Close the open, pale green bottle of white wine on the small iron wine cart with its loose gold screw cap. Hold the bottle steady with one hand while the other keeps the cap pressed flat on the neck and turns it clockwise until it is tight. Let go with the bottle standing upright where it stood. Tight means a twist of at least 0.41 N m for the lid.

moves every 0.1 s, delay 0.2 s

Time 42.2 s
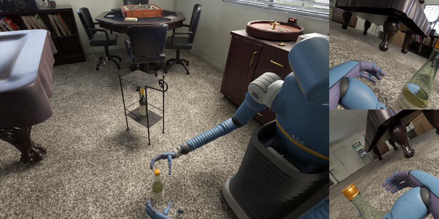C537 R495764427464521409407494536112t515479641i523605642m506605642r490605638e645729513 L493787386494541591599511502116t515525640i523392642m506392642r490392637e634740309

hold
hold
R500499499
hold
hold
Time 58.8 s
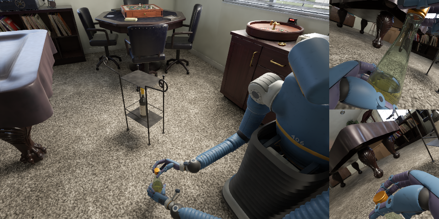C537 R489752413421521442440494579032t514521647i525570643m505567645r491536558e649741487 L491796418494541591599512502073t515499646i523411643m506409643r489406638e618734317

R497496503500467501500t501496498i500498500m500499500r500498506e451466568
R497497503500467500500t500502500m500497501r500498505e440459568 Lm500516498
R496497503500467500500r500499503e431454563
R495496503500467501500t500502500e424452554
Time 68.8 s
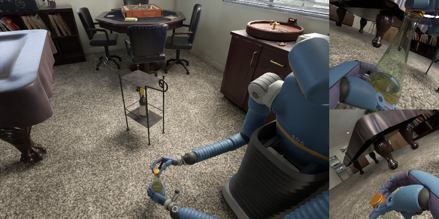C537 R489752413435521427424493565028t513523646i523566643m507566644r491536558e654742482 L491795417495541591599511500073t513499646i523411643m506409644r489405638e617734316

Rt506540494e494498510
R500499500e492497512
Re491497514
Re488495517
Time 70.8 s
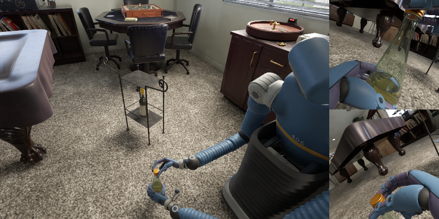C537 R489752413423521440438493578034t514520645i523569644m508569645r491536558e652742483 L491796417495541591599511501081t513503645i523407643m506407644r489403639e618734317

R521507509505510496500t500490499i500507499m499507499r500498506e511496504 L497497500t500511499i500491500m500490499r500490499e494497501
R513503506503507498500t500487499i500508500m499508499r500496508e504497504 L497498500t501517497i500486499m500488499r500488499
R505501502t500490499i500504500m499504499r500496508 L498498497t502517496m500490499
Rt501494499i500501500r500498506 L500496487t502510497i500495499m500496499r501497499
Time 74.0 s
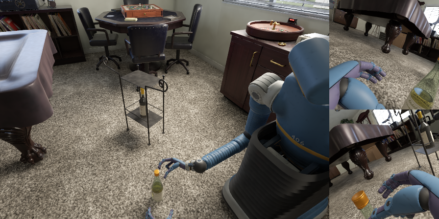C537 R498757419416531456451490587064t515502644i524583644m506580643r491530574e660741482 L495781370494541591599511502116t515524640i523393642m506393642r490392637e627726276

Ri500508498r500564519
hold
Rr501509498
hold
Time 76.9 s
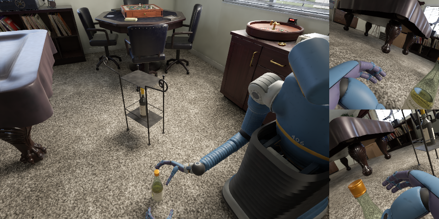C537 R496766417418537456450490586115t515477640i523606642m506607642r489608637e653741486 L495781370494541591599511502116t515524640i523393642m506393642r490392638e627726276

R491536491504499494500t500504501r500496500e484507488
R490531491503500495500t500512503i499493501m500496500e484506487
R489527492t500502501i500498501m500499501e484506486
R488525493t500500499i500497500m500495500r500496500
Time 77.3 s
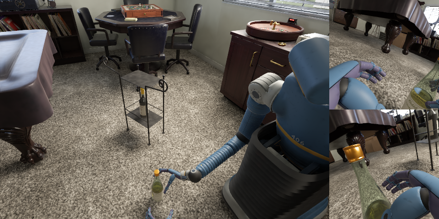C537 R493782414422547459449489585112t515478641i523605642m506605642r489606637e647743481 L495781370494541591599511502116t515524640i523393642m506393642r490392637e627726276

R489523494
R490517494t500500499
R494508496i500499500
hold
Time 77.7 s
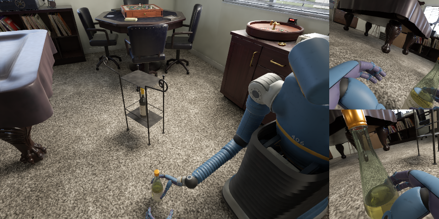C537 R489794410423550460448489585103t515483642i523600643m506601642r489602637e641746476 L495781370494541591599511502116t515524640i523393642m506393642r490392637e627726276

R500499500
Rt500501500i500498500m500498500r500498500
Rt500504500i500495500m500495500r500494500
Rm500495500
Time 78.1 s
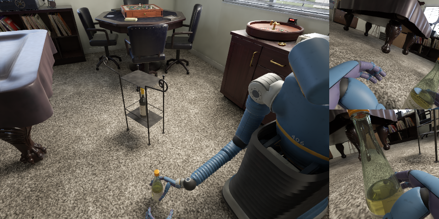C537 R486798409423550460448489585101t515484642i523599642m506599642r489600637e639746474 L495781370494541591599511502116t515524640i523393642m506393642r490392637e627726276

Rt499503502i500495500m500495500r500494500
Rt500502500i500495500m500495500r500494500
Rt500502501i500495500m500495500r500495500
Ri500495500m500500501r500500501
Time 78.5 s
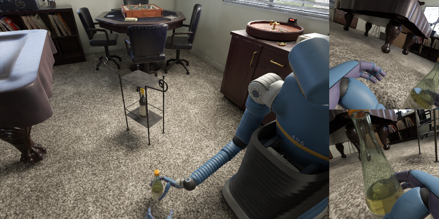C537 R486798409423550460448489585092t515487642i523594642m506594642r489594637e639746474 L495781370494541591599511502116t515524640i523393642m506393642r490392637e627726276

Rt500504499i500495500m500501500r500501500
Ri500495500
Rt500506499i500501500
Rt500510505i500495500m500497500r500499500
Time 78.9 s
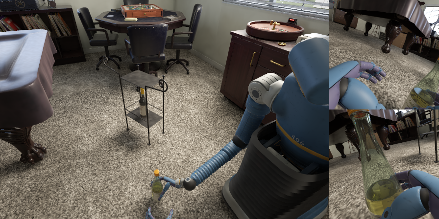C537 R486798409423550460448489585088t515488643i523588642m506593643r489593638e639746474 L495781370494541591599511502116t515524640i523393642m506393642r490392637e627726276

Rt501528508i499483498m500491499r500496500
Rt501544506i498473496m500485498r500493500
Rt501543501i498471495m500484497r500490500
Rt501538500
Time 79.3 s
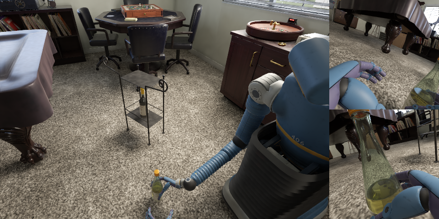C537 R486798409423550460449489585078t515496646i523588642m506592642r489593637e639746474 L495781370494541591599511502116t515524640i523393642m506393642r490392637e627726276

Rt502537499
Rt502538500
hold
hold
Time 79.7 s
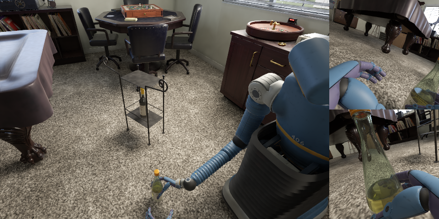C537 R486798409423550460448489585073t514502646i523587642m506592642r489593638e639746474 L495781370494541591599511502116t515524640i523393642m506393642r490392637e627726276

R500483501e499499506
R500468502e501498510
R500455507500501500500e504496512
R503452516500503500500t504538500r501491499e507495512
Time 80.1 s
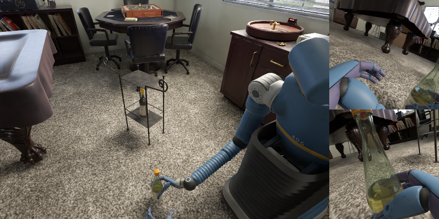C537 R487797409423550460449489585074t513501646i523588642m506592642r489594638e640746474 L495781370494541591599511502116t515524640i523393642m506393642r490392637e627726276

R506459531501506501500e512494514
R507468541501508501500e515494514
R508473546501509501500t504539501i498471495m500483497e516494514
R507474547501510501500e515494513
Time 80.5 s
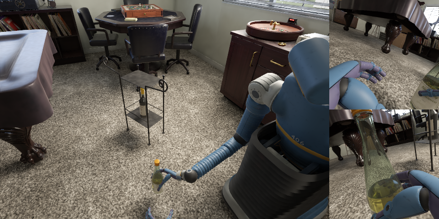C537 R487780416421550463453490588077t513498645i523589642m506593642r488594638e643744480 L495781370494541591599511502116t515524640i523393642m506393642r490392637e627726276

R507475548501510501500e514494511
R507474548501510501500e513494510
R508474548502510501500e513494510
R508474548502510501500e511494510
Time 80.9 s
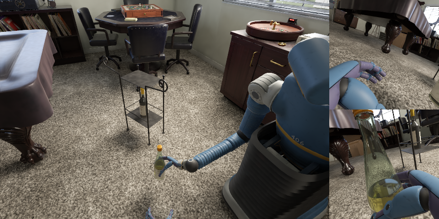C537 R490772434417549473464489593079t514497644i522590642m505593642r488594637e650741486 L495781370494541591599511502116t515524640i523393642m506393642r490392637e627726276

R507474548501510501500e510494509
R507474548501510501500e508494508
R506474547502511501500t503539502r502491500e507495507
R505473547502511501500e505496507
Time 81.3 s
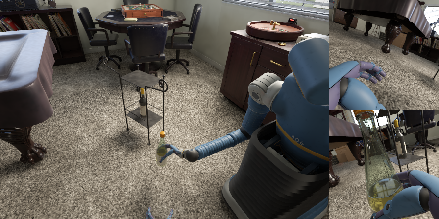C537 R493761458413548487479488597079t514497644i522590642m505593643r488594637e656738491 L495781370494541591599511502116t515524640i523393642m506393642r490392637e627726276

R505473547502510502500e503496507
R504472547502510502500e502497507
R503472547501510502500e499497506
R502471546501511502500e497498506
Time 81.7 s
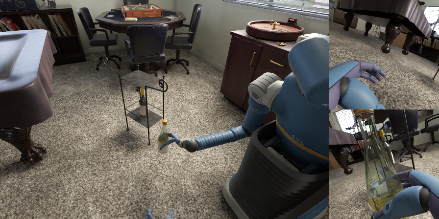C537 R495753476411547499492487599080t514497644i522590642m505593643r488594638e660736495 L495781370494541591599511502116t515524640i523393642m506393642r490392637e627726276

R502471546502511502500e495499505
R501470545502511502500e493499505
R500469545502510503500e491500505
R499468545502510503500e488500506
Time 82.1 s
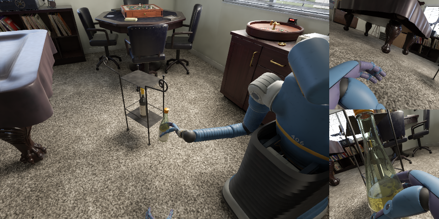C537 R496741499411543514509486599080t514497644i522590642m505593643r488594638e660735497 L495781370494541591599511502116t515524640i523393642m506393642r490392637e627726276

R499469544502511503500e486501506
R498468544503511503500e483500506
R498469543503510503500e483500506
R498471541502509503500e483500506
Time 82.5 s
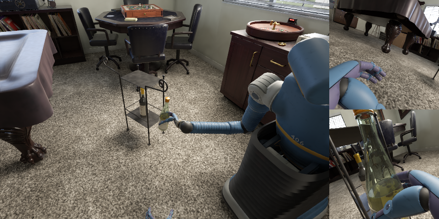C537 R496731517412539526522485596080t514497644i522590642m505593643r488594638e656734500 L495781370494541591599511502116t515524640i523393642m506393642r490392637e627726276

R499475533501508502500e484501506
R499480524501506501500e487500504
R500488512501504500500e492500502
hold
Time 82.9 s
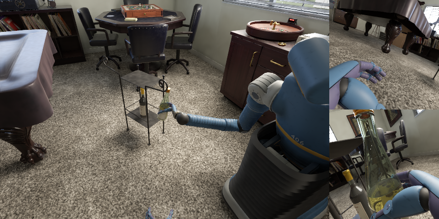C537 R495719537415534540537484592080t514497644i522590642m505593643r488594638e650734503 L495781370494541591599511502116t515524640i523393642m506393642r490392637e627726276

hold
hold
R501495500
Rt503538503i500470496m500483497
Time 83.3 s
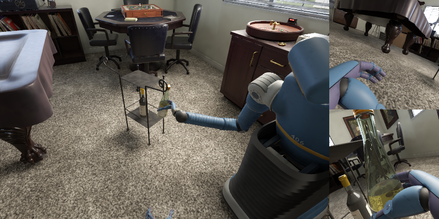C537 R495717540416533543540484590080t514497644i522590642m505593643r488594638e648734503 L495781370494541591599511502116t515524640i523393642m506393642r490392637e628726276

hold
R501495500i499468495
hold
hold
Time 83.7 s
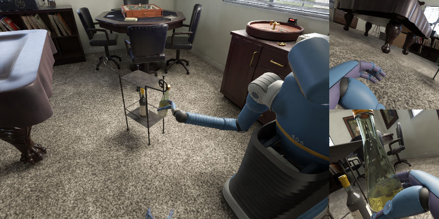C537 R495717541416533543540484590077t514499645i522590642m505593643r489594638e648734503 L495781370494541591599511502116t515524640i523393642m506393642r490392637e627726276

hold
R491498507502501500500
R480502516502501501500e479501504
R473504521502502502500e473501506
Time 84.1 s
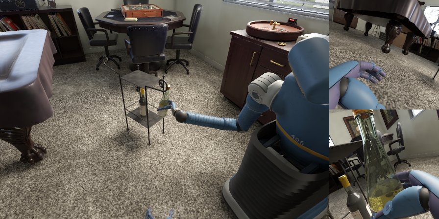C537 R495717541416533543540484590077t514500645i522590642m505593643r489594638e648734503 L495781370494541591599511502116t515524640i523393642m506393642r490392637e627726276

R472504522503502503500e471501505
R471504522503502503500e470500504
R471505522503502502500e470499504
R476510518502502501500e475499502
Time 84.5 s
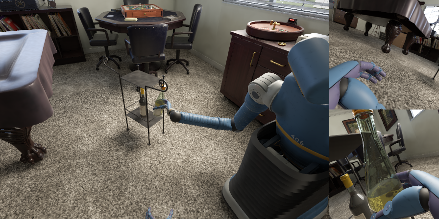C537 R485720549416529546543483589077t514500645i522590642m505593643r489594638e638735505 L495781370494541591599511502116t515524640i523393642m506393642r490392638e627726276

R483517514e482500500
R489522509499501499500e488501498
R493522506498500497500e492501498
R495517505496500495500e492501499
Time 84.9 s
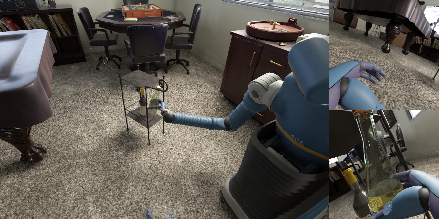C537 R474726557417525549545481587077t514500645i522590642m505593643r489594638e628734506 L495781370494541591599511502116t515524640i523393642m506393642r490392637e628726276

R495511505495500493500e491499501
R495507505494500493500e490498502
R495505505495500493500e489498503
R496506505495500492500e489498503
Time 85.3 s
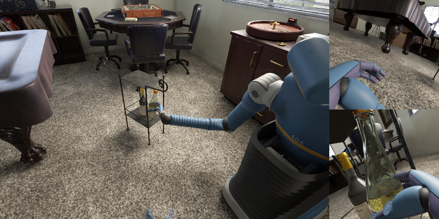C537 R472735560418531548545483588077t514500645i522590642m505593643r489594638e625735506 L495781370494541591599511502116t515524640i523393642m506393642r490392637e628726276

R495507504495500493500t502535501r501491500e489498503
R496507503495500494500e490498502
R498510502496500495500e492499500
R498511502497500495500t502535502e493500499
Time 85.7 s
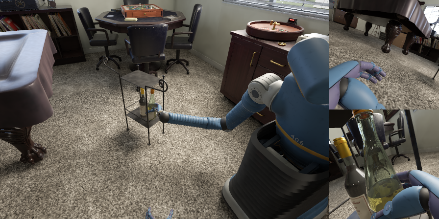C537 R469741562422544544543487589077t514499645i522590642m505593643r489594638e621734507 L495781370494541591599511502116t515524640i523393642m506393642r490392637e627726276

R498510502498500496500e493500500
R499505501e495500500
Re497499500
hold
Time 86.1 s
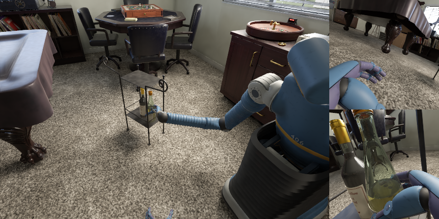C537 R467748563425550542543489590079t513497644i522589642m505593643r488594638e619734507 L495781370494541591599511502116t515524640i523393642m506393642r490392637e628726276

hold
R501499500499500500500t503527503i499476497m500487498r501493500
Rt501509502i500492500m500496500r500498500
Rt499500501i499500500m499500500r500501500
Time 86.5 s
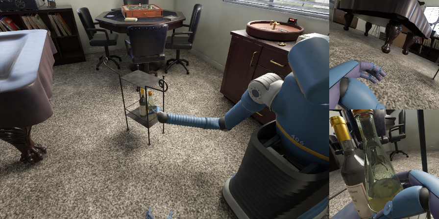C537 R467748563425551542543488590080t513497644i522589642m505593643r489594638e619734507 L495781370494541591599511502116t515524640i523393642m506393642r490392637e628726276

Rt499499501i499500500m500501500
Rt500500499i499501500r500501500
Rt500499498i500501500m500501500r500501500
Rt499495498i500503500m500503500r500503500
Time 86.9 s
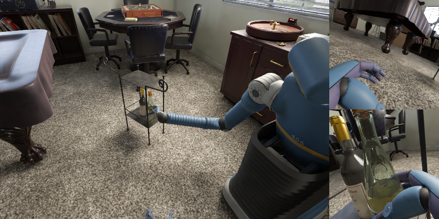C537 R467748563425551542543489590083t513495644i522591642m505594643r489595638e619734507 L495781370494541591599511502116t515524640i523393642m506393642r490392637e628726276

Rt500493498i500509500m500507500r500507500
Rt501483497i500514500m500510500r500509500
Rt502486497m500508499r501508500
R500497500t502493499i501505500m500504499r501504500
